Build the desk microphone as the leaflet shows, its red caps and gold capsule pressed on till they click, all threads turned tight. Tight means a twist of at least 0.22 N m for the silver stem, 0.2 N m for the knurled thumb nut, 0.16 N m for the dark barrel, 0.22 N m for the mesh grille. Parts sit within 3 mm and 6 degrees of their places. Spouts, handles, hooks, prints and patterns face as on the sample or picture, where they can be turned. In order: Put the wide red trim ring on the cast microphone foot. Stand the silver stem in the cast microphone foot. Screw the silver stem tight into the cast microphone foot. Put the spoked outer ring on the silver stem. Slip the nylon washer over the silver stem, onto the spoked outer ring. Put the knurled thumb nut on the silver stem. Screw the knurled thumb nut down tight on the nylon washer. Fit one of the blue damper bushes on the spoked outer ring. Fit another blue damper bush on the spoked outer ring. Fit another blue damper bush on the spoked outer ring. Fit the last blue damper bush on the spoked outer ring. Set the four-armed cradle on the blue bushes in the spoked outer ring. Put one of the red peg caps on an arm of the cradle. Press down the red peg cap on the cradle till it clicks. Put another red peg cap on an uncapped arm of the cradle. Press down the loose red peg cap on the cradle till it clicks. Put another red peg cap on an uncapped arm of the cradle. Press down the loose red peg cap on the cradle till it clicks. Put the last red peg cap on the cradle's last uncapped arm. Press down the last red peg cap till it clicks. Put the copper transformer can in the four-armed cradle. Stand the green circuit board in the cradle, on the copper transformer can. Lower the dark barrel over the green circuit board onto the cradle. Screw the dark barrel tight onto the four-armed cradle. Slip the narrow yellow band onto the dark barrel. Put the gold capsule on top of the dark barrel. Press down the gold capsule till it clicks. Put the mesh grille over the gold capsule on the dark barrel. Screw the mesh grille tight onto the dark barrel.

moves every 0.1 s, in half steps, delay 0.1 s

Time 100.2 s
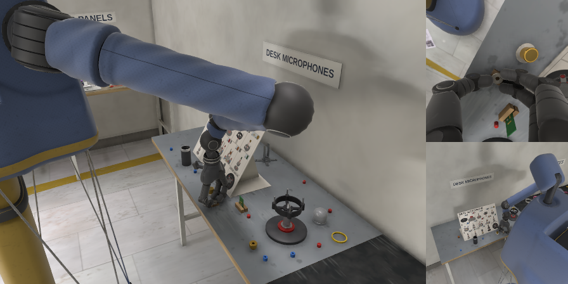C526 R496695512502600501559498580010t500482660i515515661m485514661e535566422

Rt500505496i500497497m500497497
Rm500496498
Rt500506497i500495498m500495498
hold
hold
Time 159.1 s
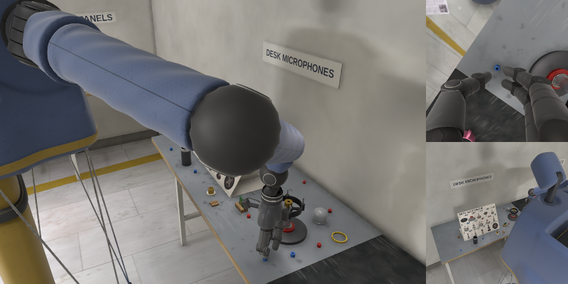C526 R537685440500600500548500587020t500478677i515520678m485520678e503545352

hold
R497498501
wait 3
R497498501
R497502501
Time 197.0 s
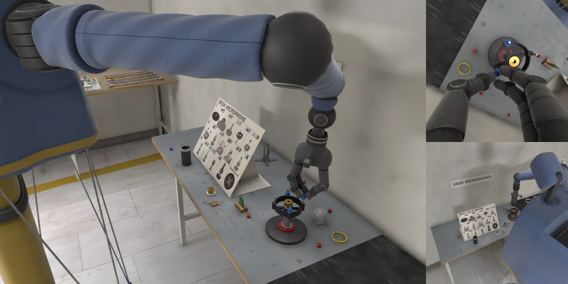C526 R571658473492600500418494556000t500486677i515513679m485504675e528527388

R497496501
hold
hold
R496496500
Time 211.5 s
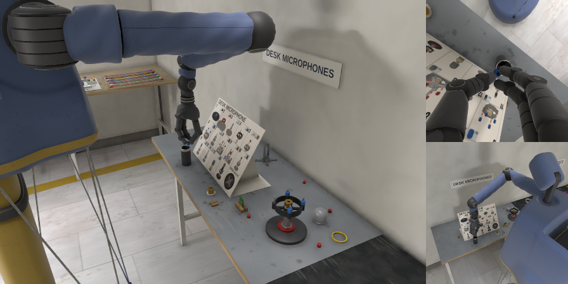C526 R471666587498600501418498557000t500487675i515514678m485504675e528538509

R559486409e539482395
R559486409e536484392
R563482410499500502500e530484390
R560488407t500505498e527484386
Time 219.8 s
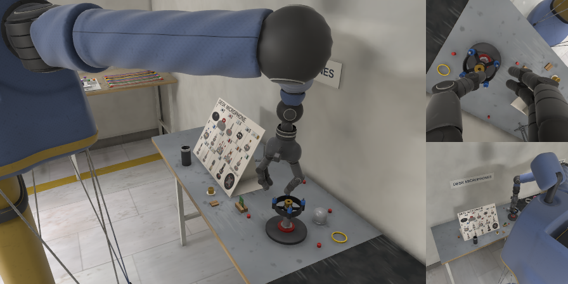C526 R549654480493600500413494548045t500464676i515532678m485531678e527524385

R538476599499474497500e541482603
R538496604499474497500e539494606
R540506605501474498500e535500611
R539508602501474498500e530502609
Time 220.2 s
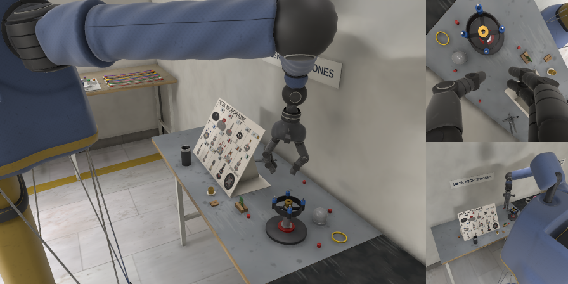C526 R558650501494600498405495530044t500466676i515533678m485532678e535520405

R539508602501474496500e525502612
R538508606501474496500
R532508608501474496500
R526508608501474496500
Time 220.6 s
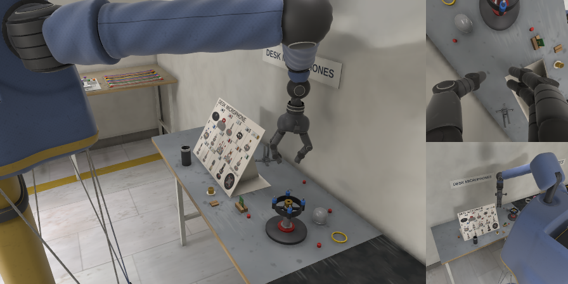C526 R567653523495600498401495512044t500466676i515533678m485532678e540519429

R515508608501474496500
R504510610501474496500
R493510611503474497500e496508607
R484510611503474497500
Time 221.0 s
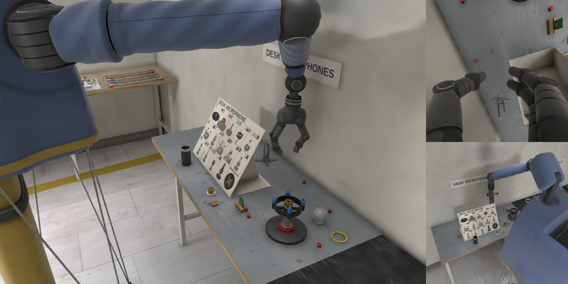C526 R570655546497600497400496493044t500466676i515533678m485532678e542521452

R475508608502474494500
R467508607501474496500
R465510606503474497500
R465512606503474497500e478514599
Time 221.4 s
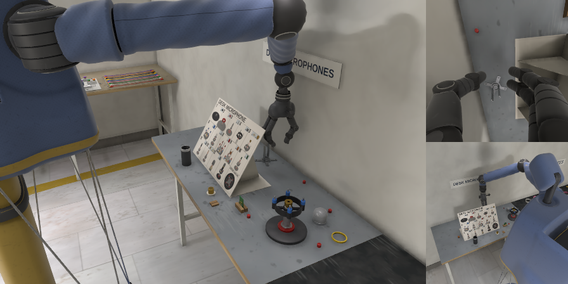C526 R565658569499600498404498473044t500466676i515533678m485532678e540523474

R466510598503476497500
R467508588503480499500
R474512571501482498500
R480516554501486498500
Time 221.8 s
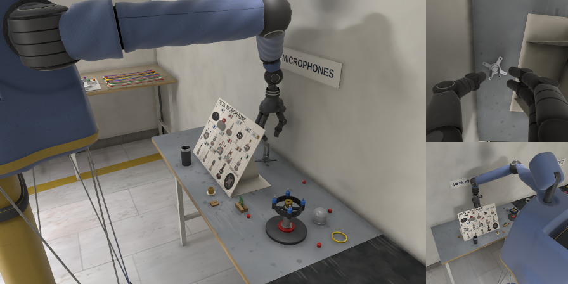C526 R559661589500600499409499458044t500466676i515533678m485532678e535525493

R486522533503490499500
R493526514503494499500
R497520503
R497514501
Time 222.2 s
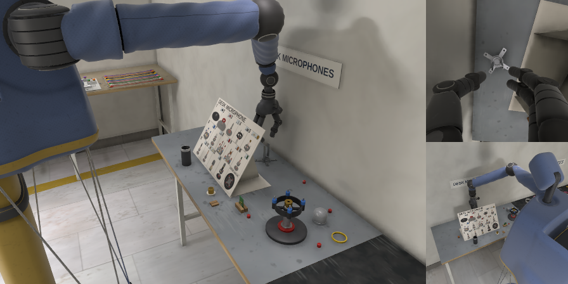C526 R557665595500600500412500452044t500466676i515533678m485532678e532529501

R498506499
hold
R498498499
hold
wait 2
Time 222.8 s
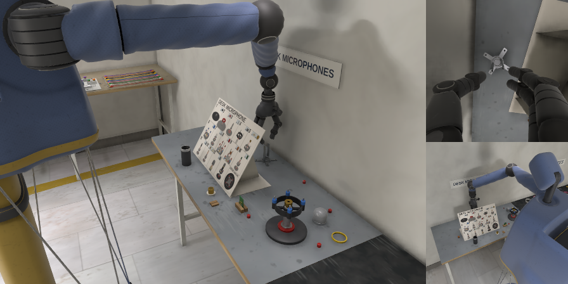C526 R557668595501600500412501452044t500466676i515533678m485532678e532530502

R496504500
R496512500
R495524502
R495534502500498500500
R496542500
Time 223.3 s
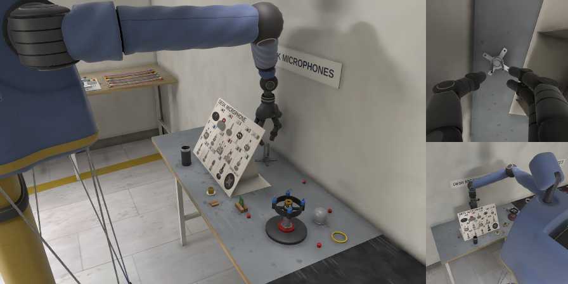C526 R557671595501600500412500452044t500466676i515533678m485532678e531532502

R496546499
R498544499e489532517
R496542500
R496534500
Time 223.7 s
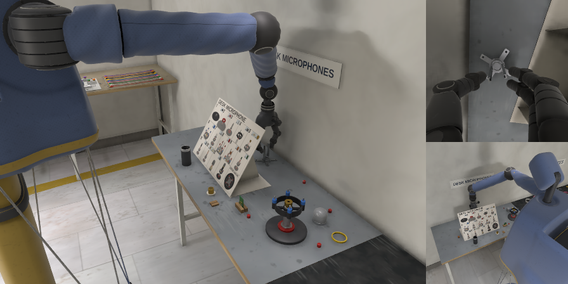C526 R557681595500600500413500451044t500466676i515533678m485532678e530539505

R496524499
R497512501
R497506501
hold
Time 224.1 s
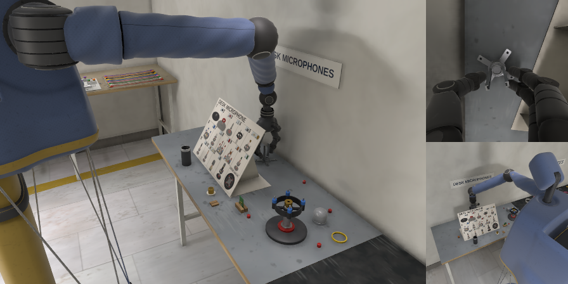C526 R556687595500600500413500451044t500466676i515533678m485532678e529542506

hold
Rt500504500i500495499m500496500
Ri500494499
Rt500504500i500495500m500496500
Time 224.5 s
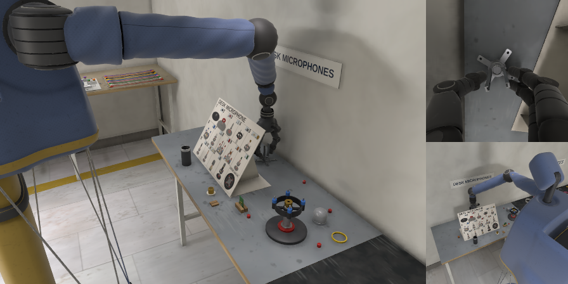C526 R557687596501600500413500451040t500468676i515531678m485531678e529543506

Rt500504500i500496500m500496500
Rt500504500i500496500m500496500
Rt500504500i500495500m500496500
Rt500501500i500501500m500496500
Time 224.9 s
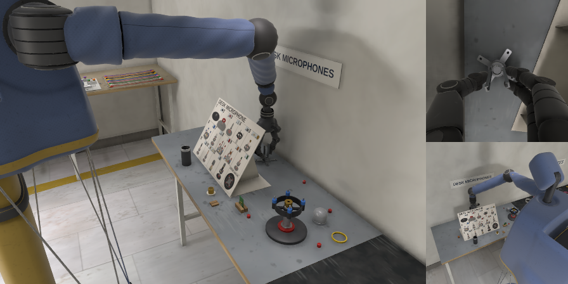C526 R557687596501600500413500451032t500472676i515526678m485527678e529543506

Rt500499500i500501500m500496500
Rm500496500
Rm500496500
Rm500496500
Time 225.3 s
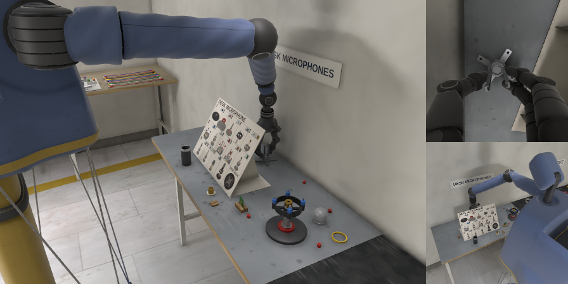C526 R557687596501600500413500451030t500472677i515527678m485521678e529543506

Rm500496500
Rm500496500
Rm500496500
Rm500496500
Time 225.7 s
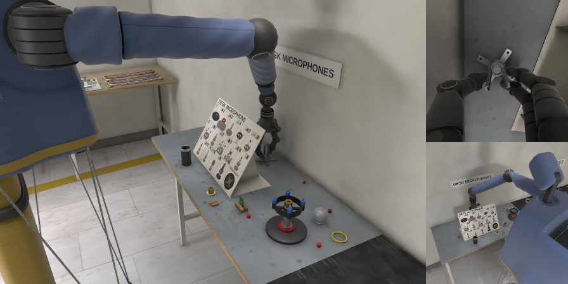C526 R557687596501600500413500451028t500472677i515527678m485517678e529543506

Rm500496500
Rm500496500
Rm500496500
Rm500495500
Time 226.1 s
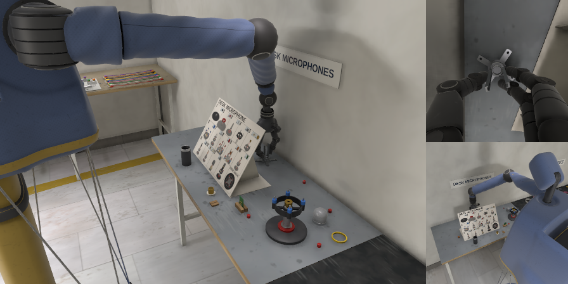C526 R557687596501600500413500451025t500472677i515527678m485512678e529543506

Rm500495500
Rt500503499i500497499m500499499
Rt500508498i500493498m500496498
Rt500504500i500495500m500499500
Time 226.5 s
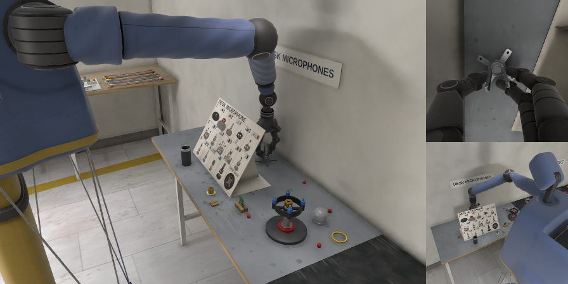C526 R557687596501600500413500451022t500473676i515526678m485508677e529543506

Rt500502500i500497500m500498500
Rt500506498i500493498m500496499
Rt500512495i500489496m500492496
hold
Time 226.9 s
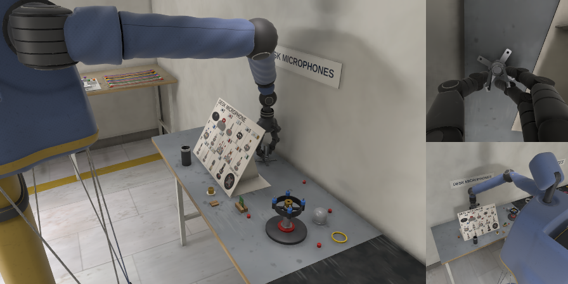C526 R557687596500600500413500451018t500475676i515526678m485505676e529543506

Rt500512496i500488496m500494497
Ri500487496m500497499
Rt500510497
Ri500486496
hold
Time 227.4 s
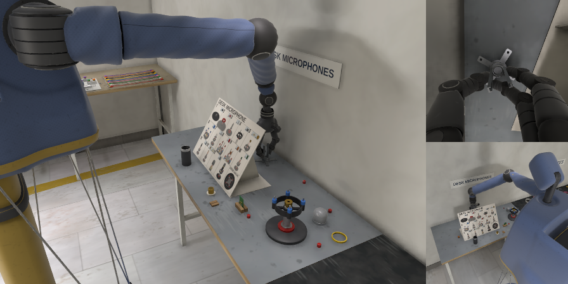C526 R557687596500600500413500451013t500477675i515527678m485498673e529543506

R498490499500498500500
R497478497500494500500
R499462491500488500500
R503448480500484500500
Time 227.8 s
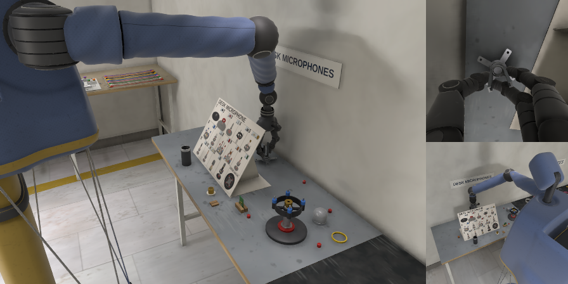C526 R556685595500600500414500448013t500477675i515527678m485497673e529541506

R513442458500480500500
R518446434500474500500
R526456414500470500500
R527464405499468502500e528470419
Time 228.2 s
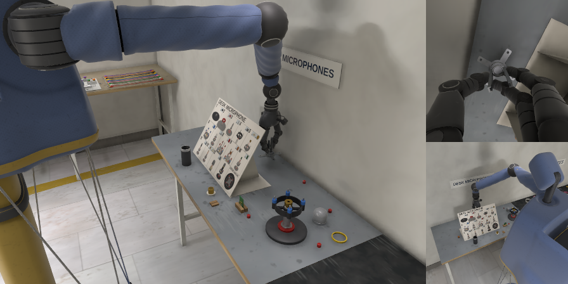C526 R560674585501600500424501435013t500477675i515527678m485497673e534531496

R528468402499468502500e525484411
R530466402499468502500
R528466402498468499500
R524466402498470499500
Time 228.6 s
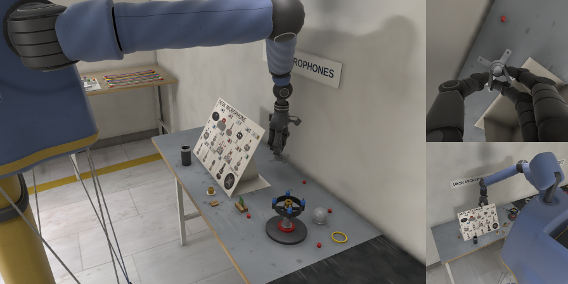C526 R566668567500600501439501421013t500477675i515527678m485497673e539524477

R518466400499470502500e512490406
R514468399499468502500e509498401
R507470396499468502500e504488403
R498468397498468499500e500494402
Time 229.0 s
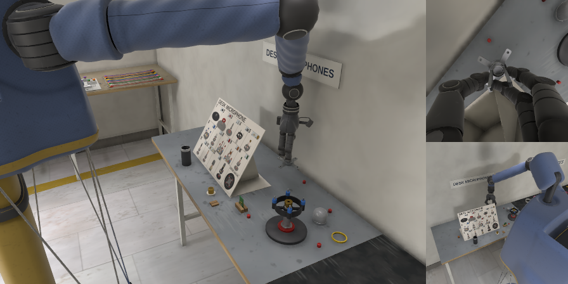C526 R571662543500600500462501408013t500477675i515527678m485497673e542519456

R489468398498468499500e497500394
R480470399499468502500e492490401
R476470399499468502500e487482403
R470470402497470501500e484506394
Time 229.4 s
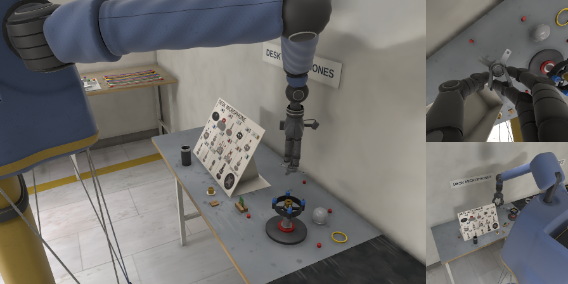C526 R568656521500600500484500401013t500477675i515527678m485497673e541516433

R469472401497470501500
R471472400499468502500
R471474400499468502500
R469472401498470499500
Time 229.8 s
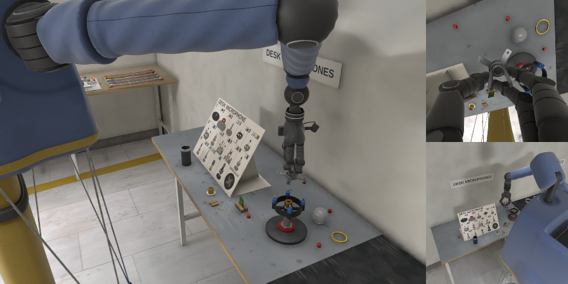C526 R563650499501600500507500400013t500477675i515527678m485497673e536515409

R470472408498470499500
R473476417497472501500
R477484430499478502500e465524421
R481494442499482502500
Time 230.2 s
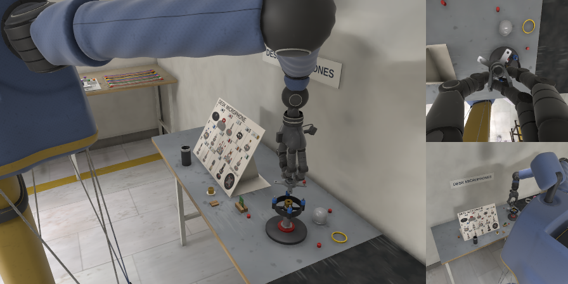C526 R557646480501600500528500404013t500477675i515527678m485497673e528514389

R487508461497486501500
R494518483498492499500
R495520496
R496514500500498500500t500509497i500485495
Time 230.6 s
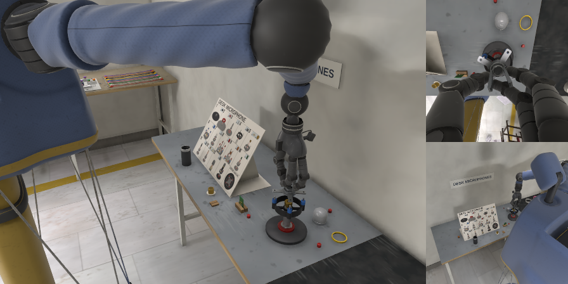C526 R555649473501600499536499407013t500477675i515527678m485497673e524518380

R497506501
hold
hold
hold
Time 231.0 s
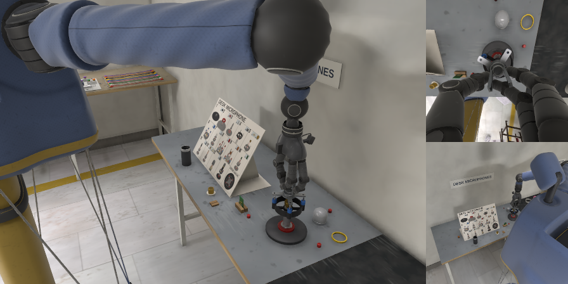C526 R555650473500600500537499407013t500477675i515527678m485497673e524519381

R497498501
hold
hold
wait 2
R496496500499504497500
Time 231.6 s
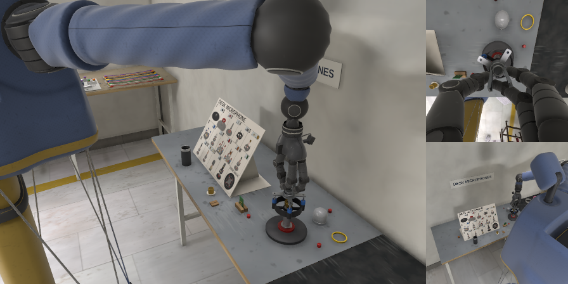C526 R556651473501600500537499407013t500477675i515527678m485497673e524519381

R497494501498508495500
hold
R497496501499502497500
hold
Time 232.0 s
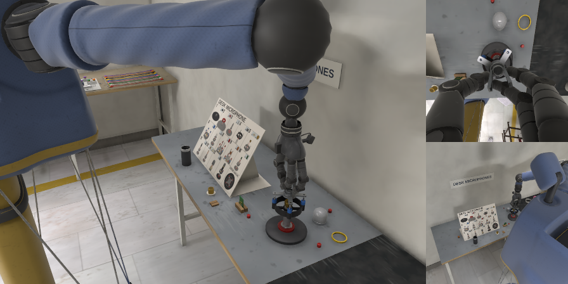C526 R556650473503600498533498406013t500477675i515527678m485497673e525519381

hold
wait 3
R496498500
R496500500498502499500
R496504500
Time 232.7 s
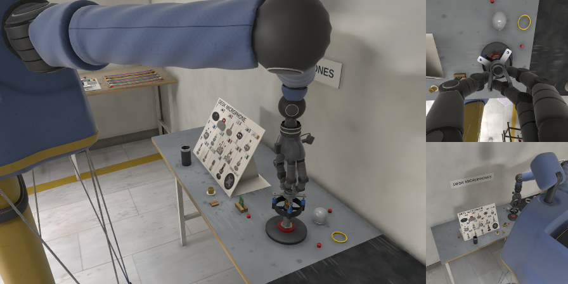C526 R556651473503600498533497406013t500477675i515527678m485497673e525519381

R497506501
R497508501
R496508500
R496508500
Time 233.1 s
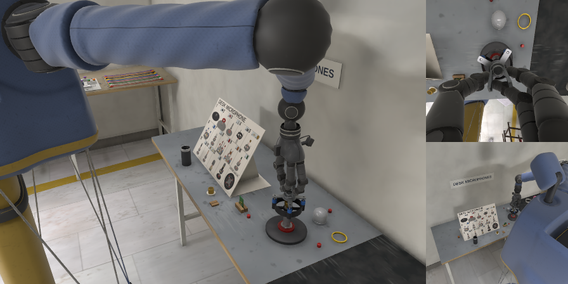C526 R556653473503600497532496405013t500477675i515527678m485497673e525520382

R496506499
R498506499
R497506501
R497504501
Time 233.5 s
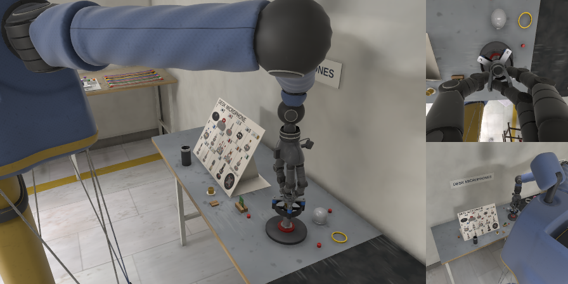C526 R556655473503600497532496405013t500477675i515527678m485497673e526521383

Rt500508498i500484495
hold
R497496501
hold
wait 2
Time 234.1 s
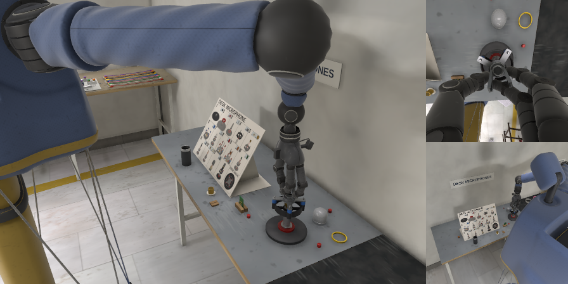C526 R556655473503600498532497405013t500477676i515526678m485497673e526521383

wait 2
Rt500505498i500490497
Rt500501500i500498500
R496498500t500499500i500501500m500501500
Rt500497500i500502500m500503500
Rt500496500i500503500m500505501
Rt500493500i500506500m500511502
Rm500522503
Rt500498501i500502500m500523504
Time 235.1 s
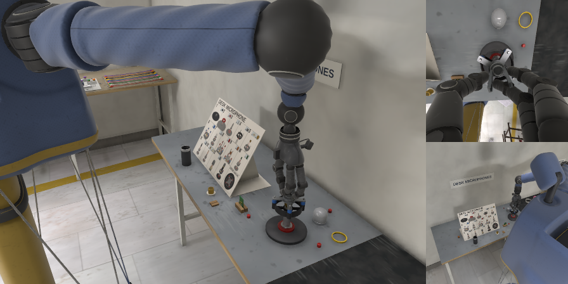C526 R555655473503600497532497405023t500471676i515531678m485503674e526521383

Rt500501501i500498500m500518503
Ri500495500m500510502
R497492501t500501500m500505501
R497480501m500503500
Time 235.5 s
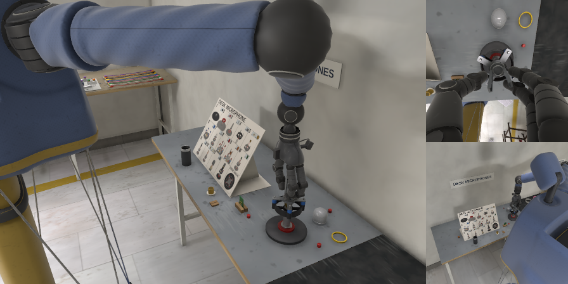C526 R555655473503600497532496405036t500470677i515531678m485525678e526521383

R497462501
R497442501
R496432500
R497432501
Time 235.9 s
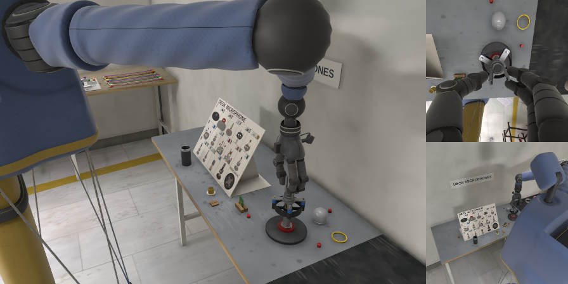C526 R555648473503600498532497405036t500470677i515529678m485528678e524519381

R497444501
R497458501e496486494
R497470501e497488497
Re499496497
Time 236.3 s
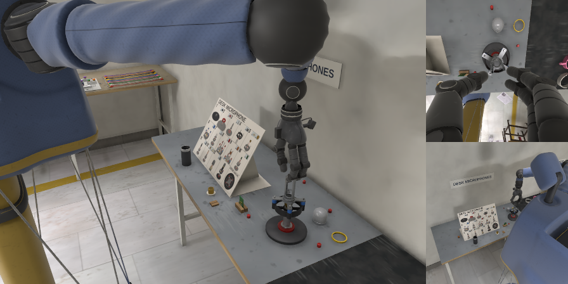C526 R555637473503600498532497405036t500470677i515529678m485528678e523516378

hold
hold
hold
Rt500498501i500501501m500502501
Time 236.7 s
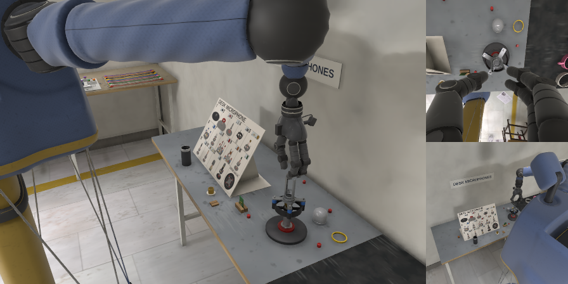C526 R555635473503600498532497405036t500470677i515529678m485528678e523515378

Rt500486504i500514503m500514504
Rt500464506i500532504m500535505
Rt500448501i500551501m500546502
Rt500453495i500548496m500543497
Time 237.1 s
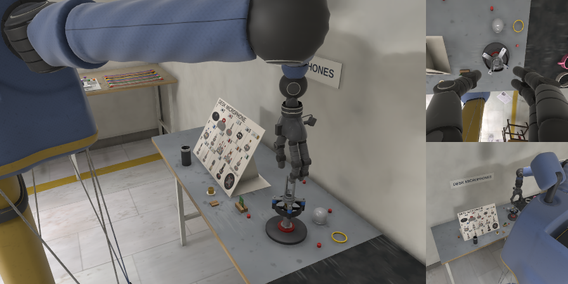C526 R555635473503600498532497405083t500446683i515551683m485551683e523515378

Rt500473494m500531495
Rt500488496
Rm500507498
Rm500502499
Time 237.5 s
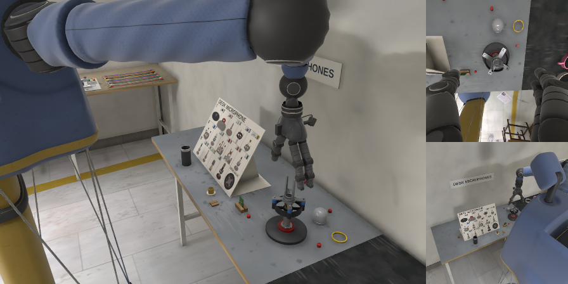C526 R555635473503600498532497405152t500409677i515590678m485590679e523515378

R498492499t500506500i500493500m500494499
R498478499500504500500t500512500i500488500m500488499
R501464498500510500500t500511500i500488500
R504450495500514500500t500509499i500489499m500489499
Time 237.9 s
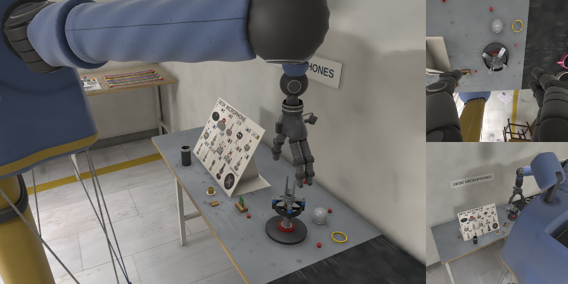C526 R556633473503600498531497405141t500417677i515580678m485581678e522514378

R513448488500516500500t500507500i500489500m500488500
R525456477500518500500t500506500i500489500m500487500e490488488
R536474471500518500500t500506500i500488500m500487500
R542494469500518500500t500507499i500488500m500488500
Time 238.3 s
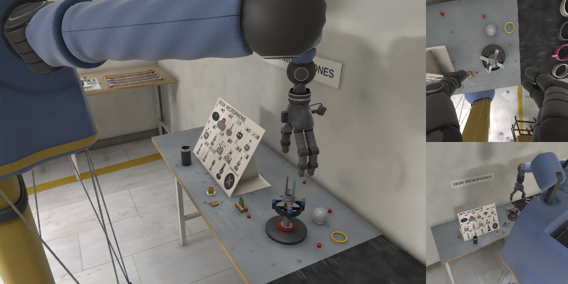C526 R560624469503600498519497402118t500426677i515567678m485566678e520512375

R542512467500518500500t500508499i500488500m500487500
R540524468500518500500t500508500i500488500m500487500
R535532470500518500500t500509500i500488499m500488497
R527540474500518500500t500510500i500488493m500488491
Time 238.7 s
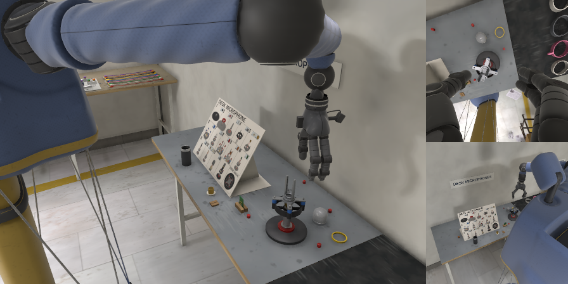C526 R569628462501600498506498400093t500436677i515552678m485551678e519514373

R522544481501518498500t500510500i500488488m500487485
R519550484501518498500t500510500i500487484m500488486e505516504
R514552486501518498500t500510498i500489489m500489491e506516507
R511554489501518498500t500512491i500490494m500490496e507520509
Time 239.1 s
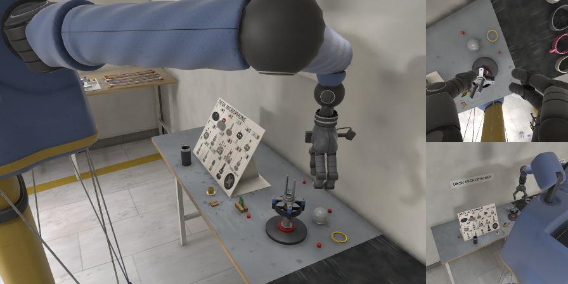C526 R575638458501600498492498400064t500448676i515535664m485534662e520517373

R510556491501518498500t500512486i500491498m500490499e507522509
R507554492501518498500t500512485i500494499m500495500
R505554493501518498500t500510490i500495500m500495500
R504556495503518499500t500508496i500495500m500496500
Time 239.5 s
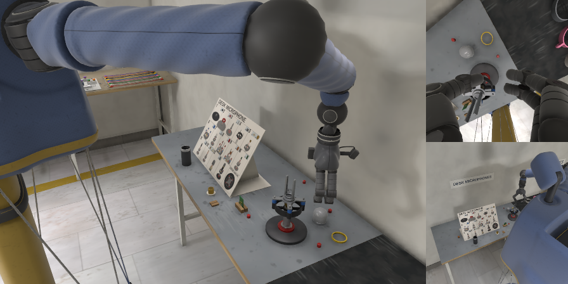C526 R577650456501600498479498402038t500464661i515525660m485524660e521521375

R502556494502518501500t500506499
R501556496500518500500t500505500
R501556498501516498500t500507500
R501558498501516498500t500503499
